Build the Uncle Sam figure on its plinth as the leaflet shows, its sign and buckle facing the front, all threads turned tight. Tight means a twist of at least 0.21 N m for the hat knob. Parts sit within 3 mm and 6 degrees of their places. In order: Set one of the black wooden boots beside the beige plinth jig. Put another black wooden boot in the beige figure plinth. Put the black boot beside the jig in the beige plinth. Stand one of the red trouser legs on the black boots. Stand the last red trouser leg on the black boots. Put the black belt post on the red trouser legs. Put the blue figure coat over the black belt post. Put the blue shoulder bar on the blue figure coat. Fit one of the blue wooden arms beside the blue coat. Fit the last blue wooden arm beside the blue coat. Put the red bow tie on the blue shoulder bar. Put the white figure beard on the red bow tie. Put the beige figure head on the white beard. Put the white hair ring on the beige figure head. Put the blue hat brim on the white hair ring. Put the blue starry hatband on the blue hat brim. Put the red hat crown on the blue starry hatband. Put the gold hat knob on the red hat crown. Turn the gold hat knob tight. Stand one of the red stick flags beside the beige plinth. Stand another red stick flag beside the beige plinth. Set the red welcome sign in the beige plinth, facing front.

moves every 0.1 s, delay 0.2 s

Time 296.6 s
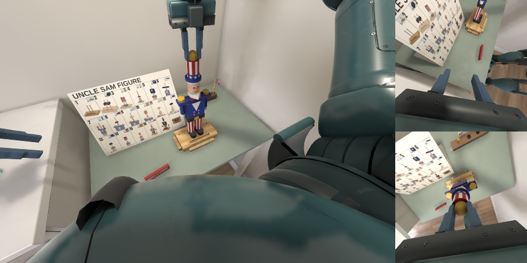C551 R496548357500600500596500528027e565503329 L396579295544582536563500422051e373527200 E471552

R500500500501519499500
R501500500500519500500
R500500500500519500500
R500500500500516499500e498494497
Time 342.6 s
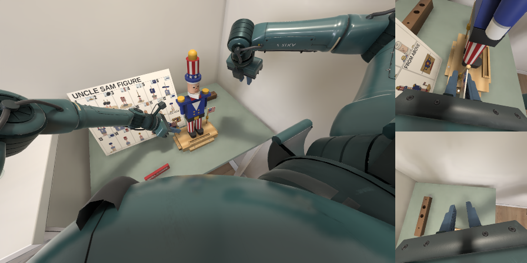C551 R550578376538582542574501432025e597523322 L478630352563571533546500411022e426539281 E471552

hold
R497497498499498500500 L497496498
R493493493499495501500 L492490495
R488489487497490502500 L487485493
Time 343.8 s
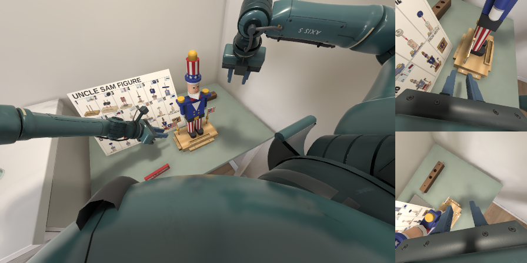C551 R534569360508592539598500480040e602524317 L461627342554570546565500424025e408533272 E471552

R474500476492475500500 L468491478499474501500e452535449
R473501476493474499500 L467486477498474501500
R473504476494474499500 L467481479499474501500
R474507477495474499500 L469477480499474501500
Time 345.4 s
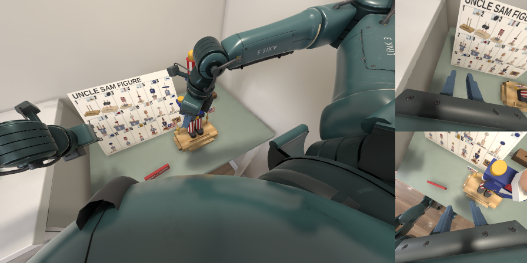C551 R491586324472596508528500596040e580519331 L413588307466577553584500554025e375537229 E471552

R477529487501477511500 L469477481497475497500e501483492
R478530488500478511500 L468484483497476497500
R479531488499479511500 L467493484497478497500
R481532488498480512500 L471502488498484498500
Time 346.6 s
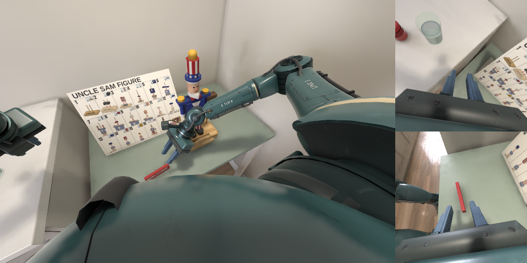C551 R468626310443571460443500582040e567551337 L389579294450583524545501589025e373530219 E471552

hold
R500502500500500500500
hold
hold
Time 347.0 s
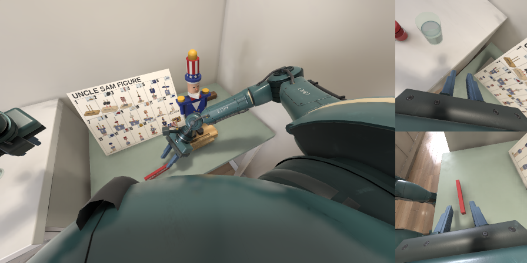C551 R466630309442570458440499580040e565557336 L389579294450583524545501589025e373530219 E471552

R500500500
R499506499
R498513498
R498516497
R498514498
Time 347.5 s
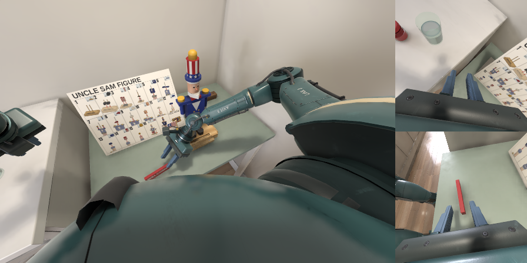C551 R466631309442570458440499580040e565558336 L389579294450583524545501589025e373530219 E471552

R498511498
R498509499
R498507499
R499504500
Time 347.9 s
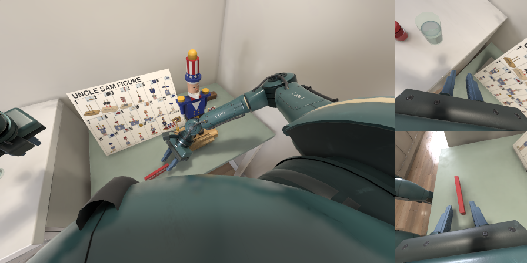C551 R465637308442570458440499580040e563562336 L389579294450583524545501589025e373530219 E471552

R500502500
R500501500
R500501500500500499460
R500500500
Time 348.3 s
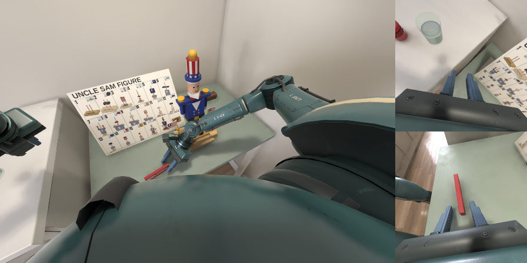C551 R465639307442570458440499580040e562563335 L389579294450583524545501589025e373530219 E471552

R500500500500500500500
R500500500
hold
hold
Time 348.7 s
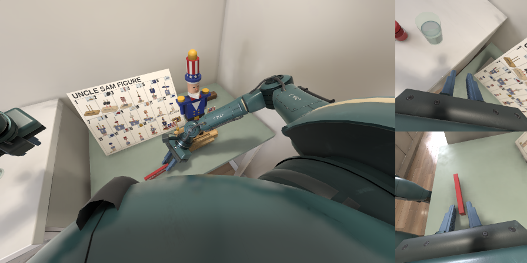C551 R465639307443570458440500580021e562563335 L389579294450583524545501589025e373530219 E471552

hold
hold
R501492500
R503484499
R513482496500501500500
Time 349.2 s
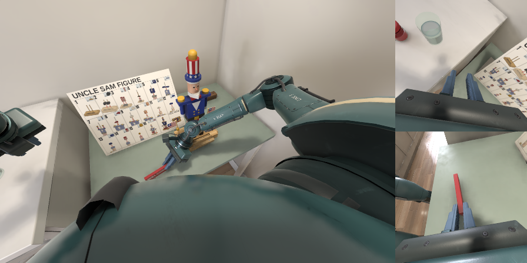C551 R465640308443570458440500580011e562563335 L389579294450583524545501589025e373530219 E471552

R525485493
R539489493500502500500e537484493
R550492495500502500500e548485486
R555494500499502500500e554488479
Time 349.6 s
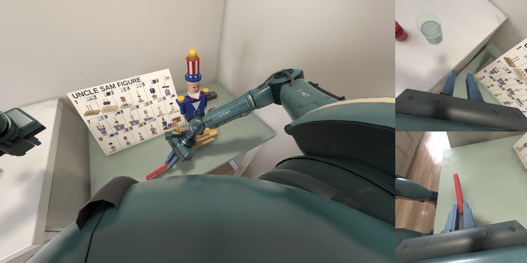C551 R470633306442570459441499581011e568558336 L389579294450583524545501589025e373530219 E471552

R555496506499502500500e554492473
R552496516499503500500e548491471
R549496524500503500500e541488472
R544496534500503500500
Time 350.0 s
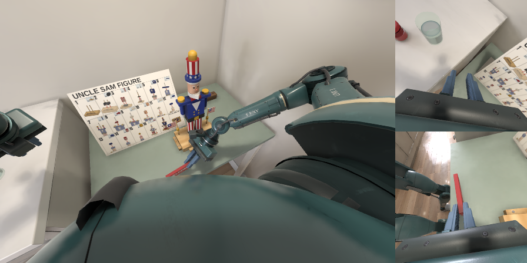C551 R492631307441570461444500583011e589553328 L389579294450583524545501589025e373530219 E471552

R538495541500503500500
R529494548500503500500
R522494551500503500500
R514494554500503500500
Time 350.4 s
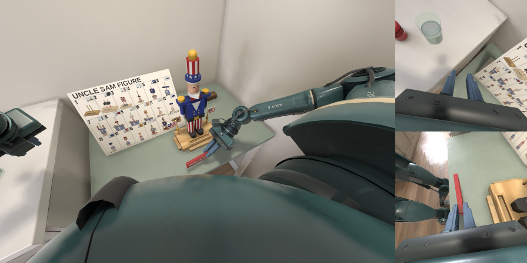C551 R511629320439570463448500585011e603549318 L389579294450583524545501589025e373530219 E471552

R506495552500503500500
R497497542
R491499530
R488501515501501500500
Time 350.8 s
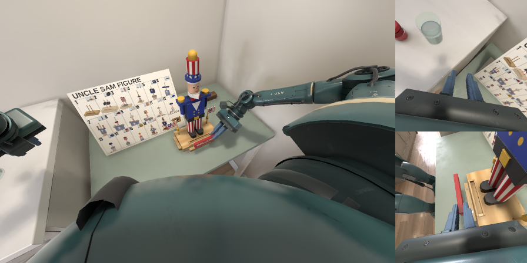C551 R517626342437570466452500588011e601549319 L389579294450583524545501589025e373530219 E471552

R489502503e493498506
R493502497e496499503
R496501498e498498502
Re499500501
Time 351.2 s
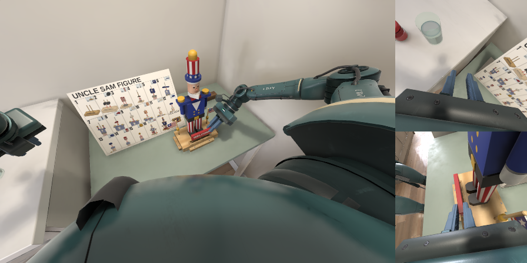C551 R513626349437570467453499588011e596550324 L389579294450583524545501589025e373530219 E471552

hold
hold
R500500500
hold
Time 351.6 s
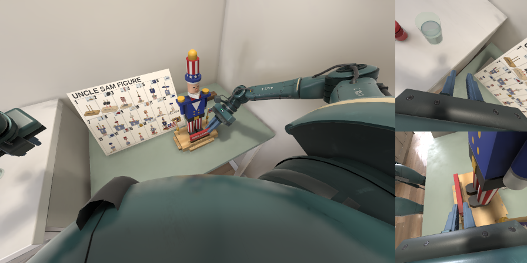C551 R512627349437570467453499588011e595550324 L389579294450583524545501589025e373530219 E471552

hold
R500502499503500504500
R499504498506500508500
R500505498507500510500
R500505498506500509500
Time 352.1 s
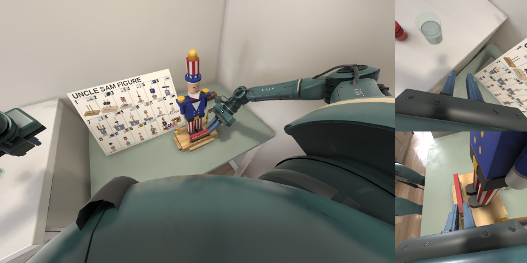C551 R512627349435569469453495588011e596550324 L389579294450583524545501589025e373530219 E471552

R500505499504500506500
R500505500
R500504501
hold
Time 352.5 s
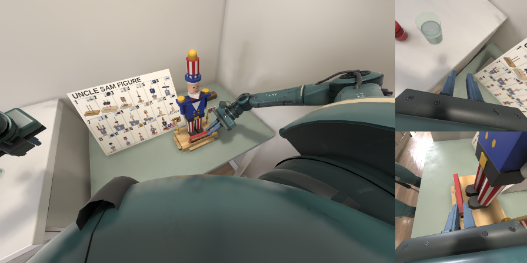C551 R512629348427563474454484587011e598552321 L389579294450583524545501589025e373530219 E471552

R501501499499500500500
R502500498498499499500
R502501500495499497500
R501502502492499496500
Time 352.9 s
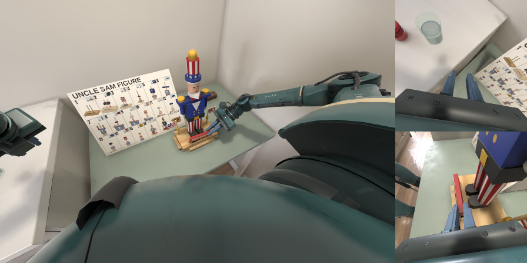C551 R512630348427563473454484587011e598553321 L389579294450583524545501589025e373530219 E471552

R501503503492500495500
R501503503494500496500
R501501502497500498500
hold
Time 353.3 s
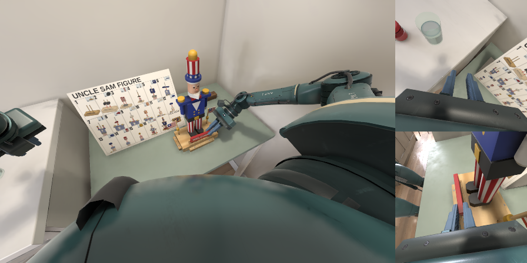C551 R512631349432565466453496588011e595554323 L389579294450583524545501589025e373530219 E471552

R501500501
hold
R501500501500500499500
R501501502500500498500
R501502502500500497500
R501502502501500496500
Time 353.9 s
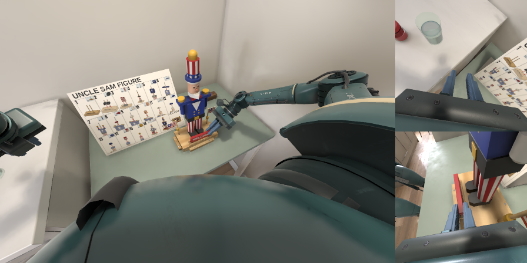C551 R512631349432565465452498588011e594554324 L389579294450583524545501589025e373530219 E471552

R501502502501500496500
R501502501502500497500
R500502501502500497500
hold
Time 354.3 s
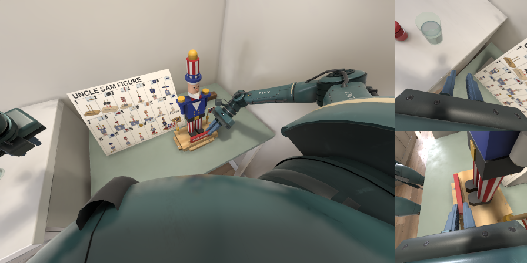C551 R512632349435567465452500588011e593553325 L389579294450583524545501589025e373530219 E471552

hold
hold
R501501501501501500512
hold
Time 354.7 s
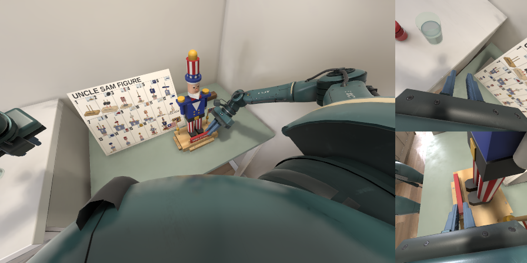C551 R512632349437569465452500588011e593553325 L389579294450583524545501589025e373530219 E471552

hold
hold
R503496502
R508491504
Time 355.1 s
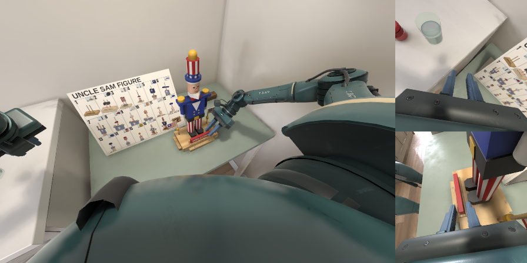C551 R512632349437570466453500588023e593553325 L389579294450583524545501589025e373530219 E471552

R512486507
R515483508
R519479508500500499500
R524474506501499497500
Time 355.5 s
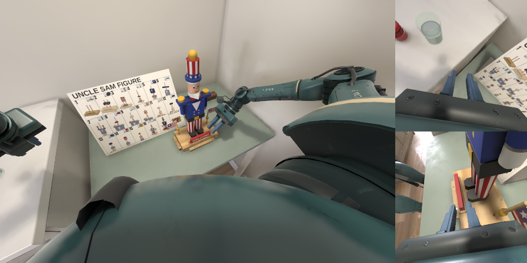C551 R516628351437570467453499588023e595551324 L389579294450583524545501589025e373530219 E471552

R529468503503499495500
R534464499505500492500
R537462498505500491500
R535463499505500491500
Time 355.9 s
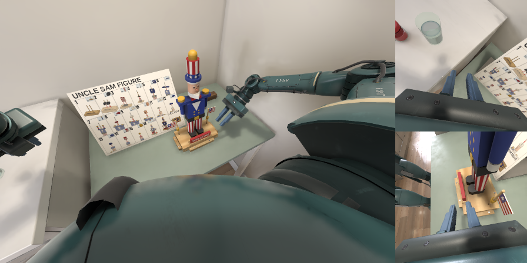C551 R527617354441574469452499588023e602546319 L389579294450583524545501589025e373530219 E471552

R529470500503500493500
R520478500501500496500
R512487500
hold
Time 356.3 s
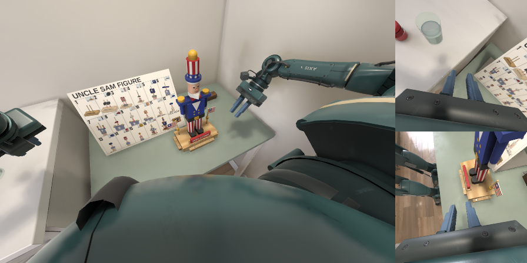C551 R540603354449582474453499588023e611541309 L389579294450583524545501589025e373530219 E471552

hold
hold
hold
R500500500
hold
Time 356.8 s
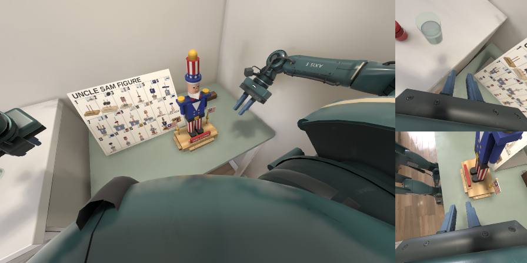C551 R542600354450582474452499588023e612540308 L389579294450583524545501589025e373530219 E471552

hold
R500500500501500500500
hold
hold
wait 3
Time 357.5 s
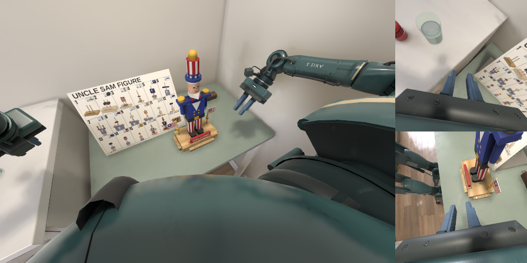C551 R542600354450583474453499588023e613540307 L389579294450583524545501589025e373530219 E471552

hold
hold
hold
hold
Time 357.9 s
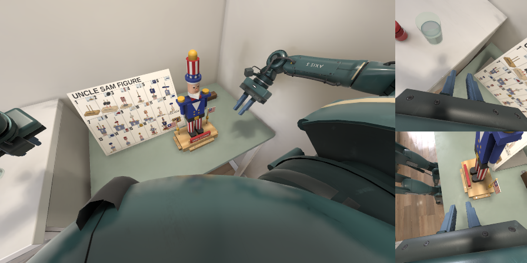C551 R542600354450583474452499588023e613540307 L389579294450583524545501589025e373530219 E471552

hold
hold
hold
hold
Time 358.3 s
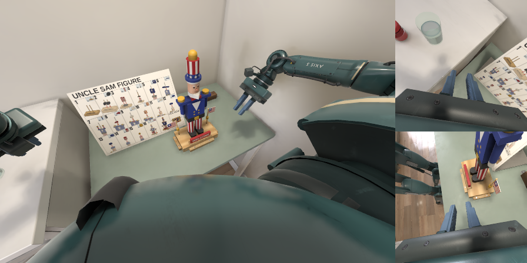C551 R542600354450583474452499588023e613540307 L389579294450583524545501589025e373530219 E471552

done
